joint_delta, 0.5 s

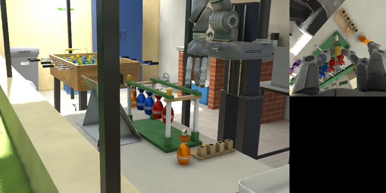R joints -2 23 35 133 -35 33 2, 379 223 306, 1 3 -100, 68 74 3, 18, tips 0 -22 175, 30 98 176, 0 20 177, -30 98 175. Torso joints 934. Base. Camera 1205 1333 551, -44 -87 -23, -89 45 1

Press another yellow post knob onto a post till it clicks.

R491505489503490492513485t500524490i500500500m500465482r500500500 B500500500
